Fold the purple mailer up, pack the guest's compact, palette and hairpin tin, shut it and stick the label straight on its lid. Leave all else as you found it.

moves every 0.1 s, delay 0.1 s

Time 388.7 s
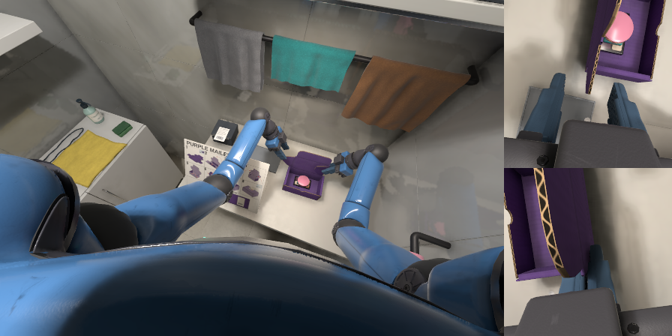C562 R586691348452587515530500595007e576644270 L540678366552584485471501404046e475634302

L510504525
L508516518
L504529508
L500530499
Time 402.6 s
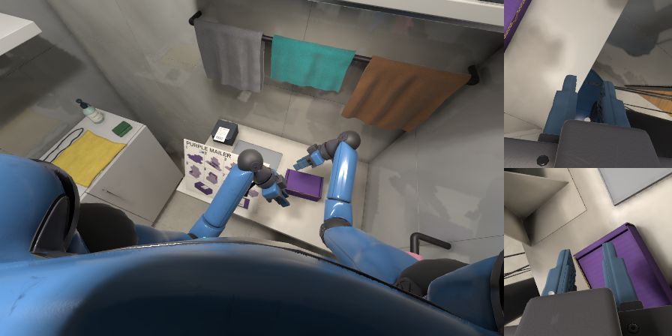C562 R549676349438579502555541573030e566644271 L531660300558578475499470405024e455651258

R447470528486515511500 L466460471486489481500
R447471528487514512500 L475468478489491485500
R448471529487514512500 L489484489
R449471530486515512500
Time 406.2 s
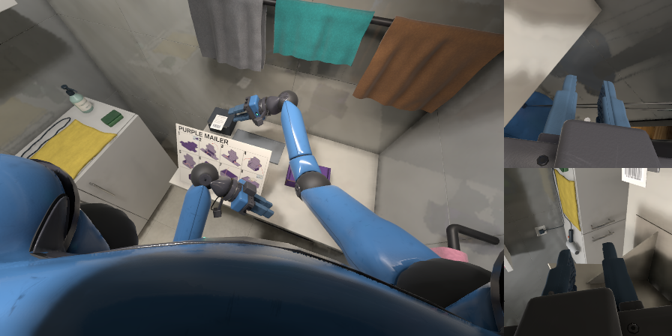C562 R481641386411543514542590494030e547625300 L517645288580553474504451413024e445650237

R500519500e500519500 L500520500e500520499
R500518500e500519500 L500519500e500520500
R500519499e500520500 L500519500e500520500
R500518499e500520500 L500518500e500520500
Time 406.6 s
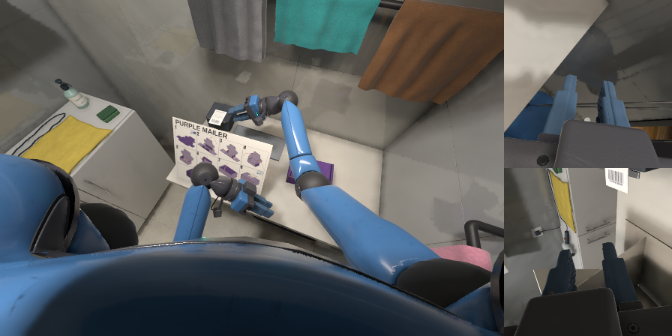C562 R481641387411543514542590494030e547626300 L517645288580553474504451413024e445651237

R500519500e500519500 L500518500e500520500
R500519500e500519501 L500519500e500520500
R500520500e500520500 L500520500e500520499
R500519500e500520500 L500520500e500520499
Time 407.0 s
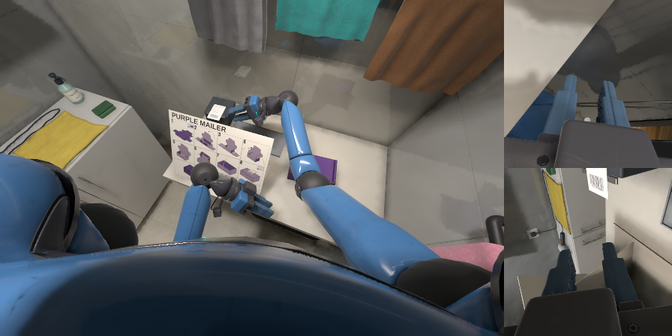C562 R481641386411543514542590494030e547625300 L517645288580553474504451413024e445650237

R500519500e500520500 L500519499e500520500
R500519500e500520500 L500519499e500520500
R500518500e500520500 L500518500e500520500
R500516500e500519501 L500516500e501520502
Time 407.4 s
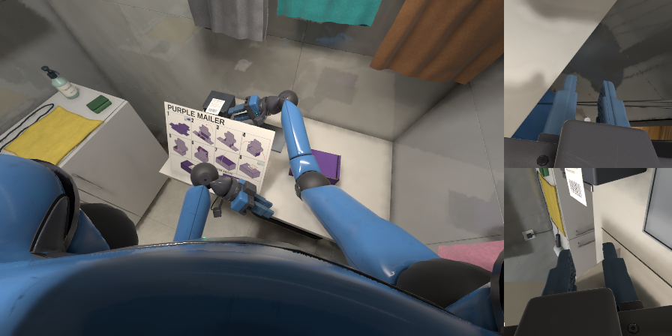C562 R481641387411543514542590494030e547625300 L517644288580553474504451413024e445650237

R500512499e500517501 L500512500e501519503
R500506499e500510501 L500506500e501511502
L500502500e500503500
Le500500499
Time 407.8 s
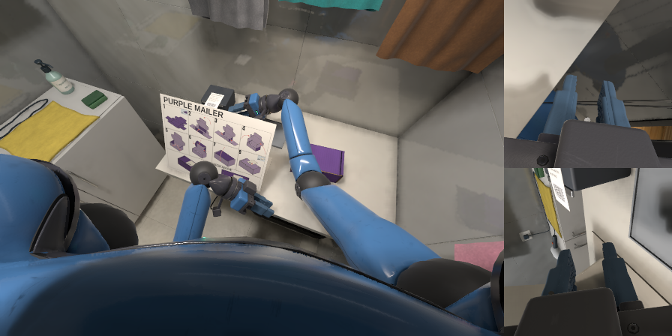C562 R481639386411543514542590493030e547625300 L517642288580553474504451413024e446650238

hold
R500501500
hold
R495502503500503501489
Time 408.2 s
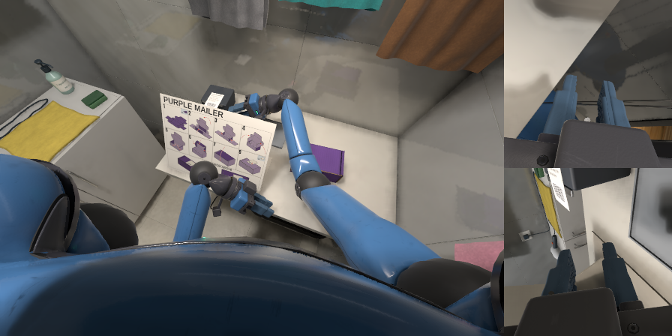C562 R481639386411543514542590494030e547625300 L517643288580553474504451413024e446650238

R484505509501512504500
R476507514502518507500
R473507515503518509500
R474505514504514511500
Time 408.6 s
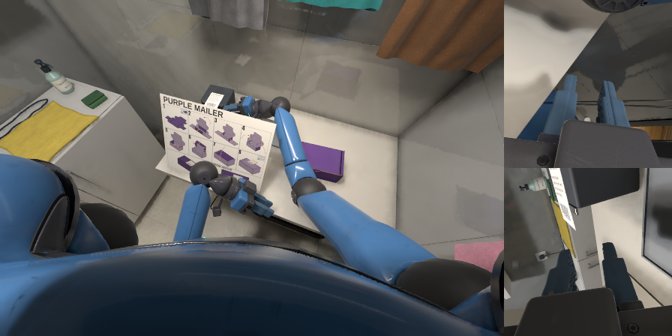C562 R474641391412536531534593488023e544628297 L517643288580553474504451413024e446650238

R477503512505508512500
R479501511506504512500
R481501509506501512500
R483500508505500512500
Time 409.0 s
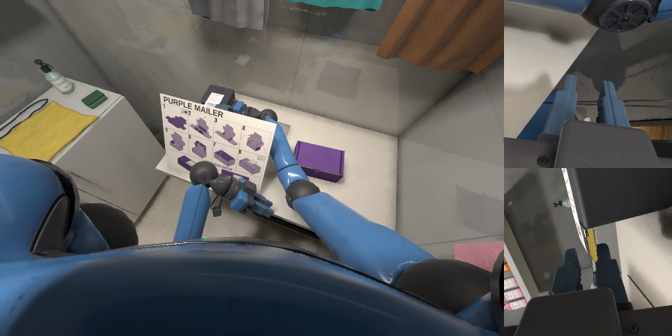C562 R462642396410515542514599494019e539628296 L517643288580553474504451413024e446650238

R484500508505500512500
R487500506505501510500
R494500503503501505500
hold
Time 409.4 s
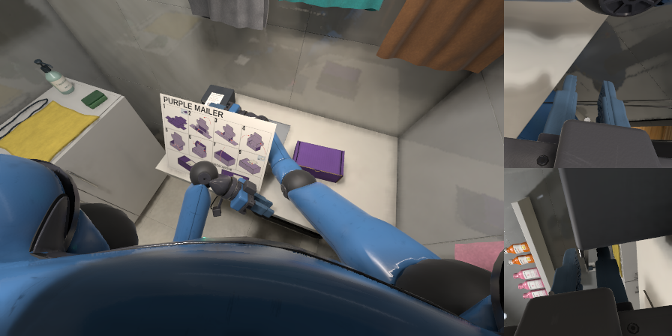C562 R457642399410501543501600499019e536623300 L517643288580553474504451413024e446650238

hold
hold
hold
R500500500500500500481
hold
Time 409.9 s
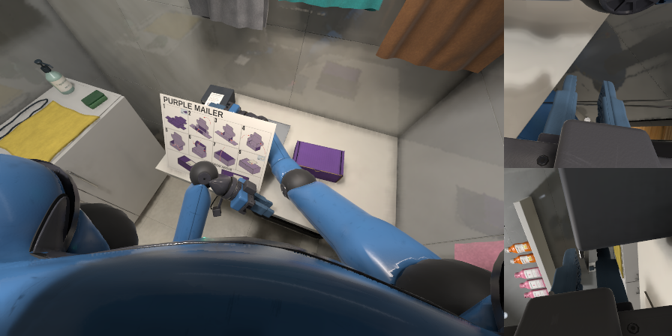C562 R457642399410500543500600500019e536622301 L517643288580553474504451413024e446650238

hold
hold
hold
hold
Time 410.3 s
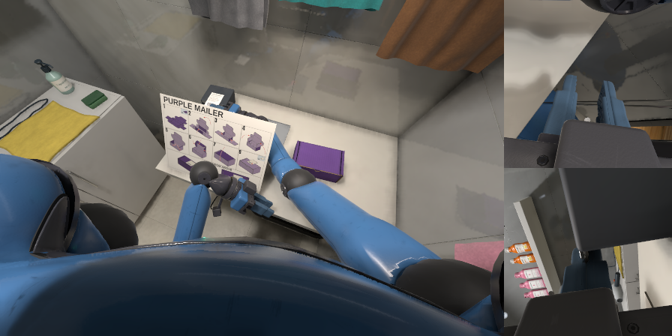C562 R457642399410500543500600500004e536622301 L517643288580553474504451413024e446650238

hold
hold
R499495500
R497484500
R499473500500499498500
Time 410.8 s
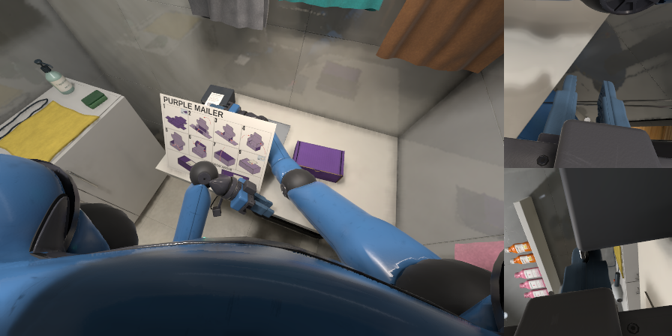C562 R457642399410500543500600500004e536622300 L517643288580553474504451413024e446650238

R506469497501496494500
R521469495501496492500
R536469494499498494500
R543470493498499500500
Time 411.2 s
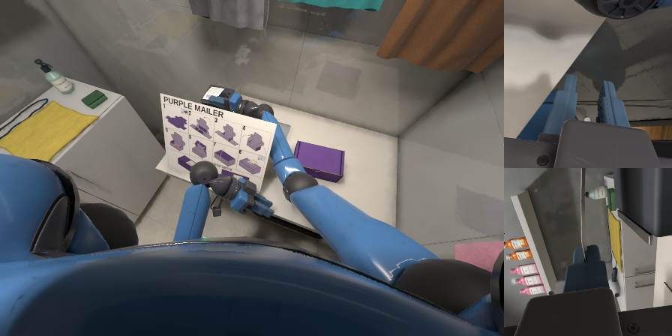C562 R463628398408508539509600500000e541627298 L517643288580553474504451413024e446650238

R539470493499498507500
R528476494501497510500
R513488497
hold
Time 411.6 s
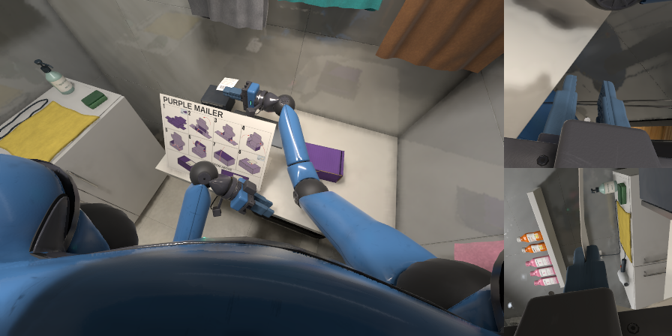C562 R478617395407501537501600500000e547629296 L517643288580553474504451413024e445650238

R499499500500500501500
hold
hold
R500498500 L501499500
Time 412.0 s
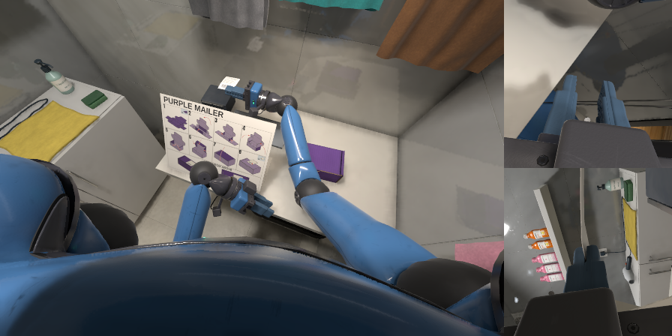C562 R478617395407500537500600500000e547629296 L517643288580553474504451413024e446650238

R500494500e500494501 L500494500e500494499
R500486500e500486500 L500486500e500486498
R500479500e500480500 L500479499e500480499
R500474500e500478501 L500475499e501479502
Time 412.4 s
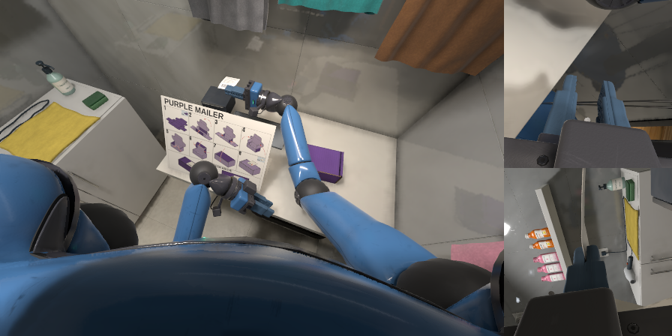C562 R478616395407500537500600500000e547628296 L517642288580553474504451413024e446649238

R500473500e500478501 L500474500e501479502
R500476500e500479500 L500476500e501479501
R500480500e500480500 L500479500e500479499
R500481499e500480500 L500480500e500479499
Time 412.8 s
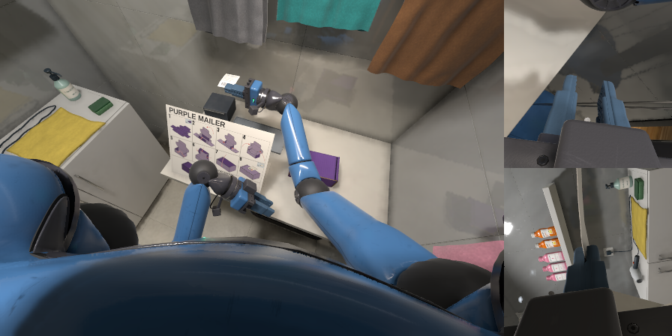C562 R478614395407500537500600500000e547628296 L517641288580553474504451413024e446649239

R500480499e500480500 L500480500e500479499
R500479500e500479500 L500479500e500479499
R500481500e500479500 L500481500e499478497
R500488500e500482499 L500488500e498481495
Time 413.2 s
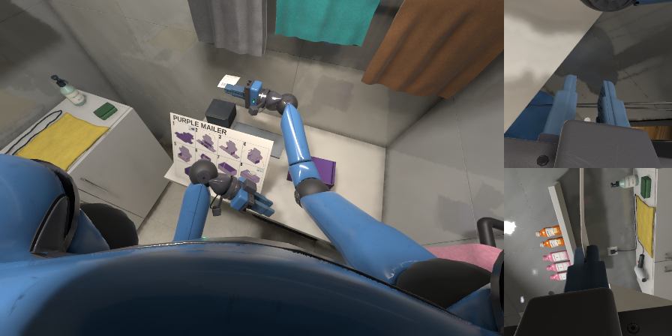C562 R478615395407500537500600500000e547629296 L517641288580553474504451413024e446651239

hold
hold
hold
hold
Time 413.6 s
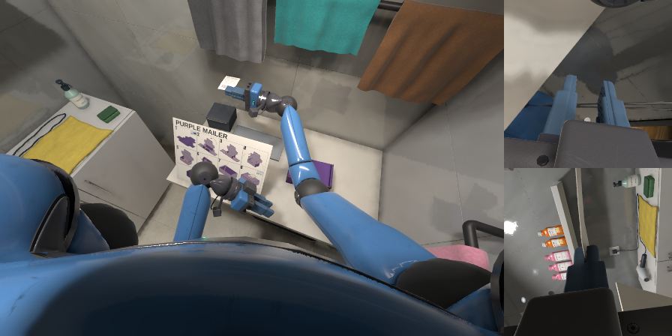C562 R478617395407500537500600500000e547629296 L517643288580553474504451413024e446650238

hold
R522507488499498500500
R544516477498497500500
R554521471498496500500
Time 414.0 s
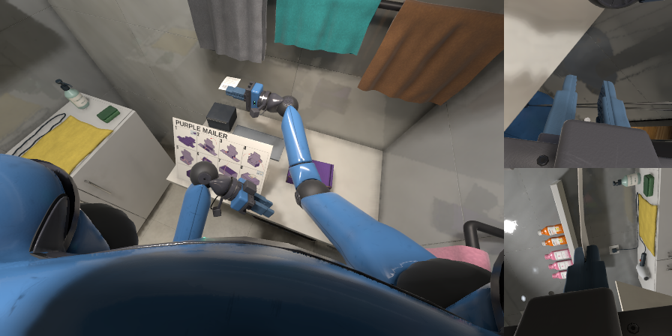C562 R485619392406501535500600499000e552633292 L517643288580553474504451413024e446650238

R553520470498496500500
R551519469497497499500
R549519467497498499500
R547519465497499499500
